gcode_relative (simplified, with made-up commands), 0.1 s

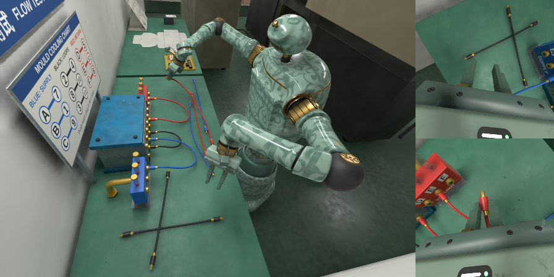R 559 -359 172, 41 -22 -89, -47 -88 0, 17. L 451 391 206, 30 36 -88, 78 -63 0, 34. Base. Camera 583 699 790, -19 -65 -74, -98 19 9

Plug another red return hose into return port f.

T1 G91 G1 X12.3 Y7.6 Z-6.3 A0.2 B0.1 C4.1 S0.0
